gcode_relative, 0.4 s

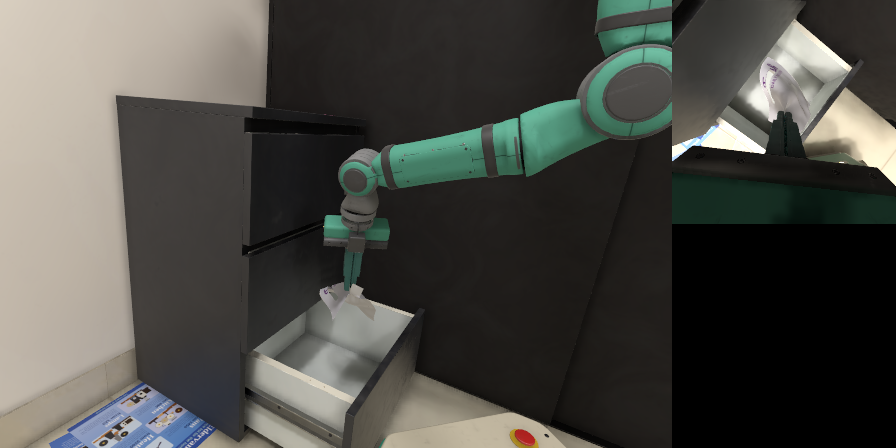R 364 148 398, 28 -10 -96, -27 -96 2, 2. Camera -330 414 746, 92 -29 -27, -28 -96 9

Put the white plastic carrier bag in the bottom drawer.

G91 G1 X-1.0 Y-1.5 Z-93.7 A2.8 B7.1 C0.6 S0.0
